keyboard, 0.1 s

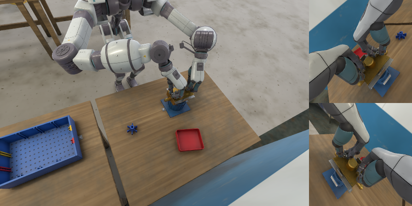R 169 651 465, 0 100 0, 78 0 -62, 4, tips 20 44 153, 33 70 154, 8 66 154. L 263 649 509, 0 100 -1, -5 1 100, 4, tips 22 -43 153, 33 -67 154, 9 -68 154. Base. Camera 823, 8 85 51, 100 -10 0

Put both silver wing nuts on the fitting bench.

R> x4 L> x4
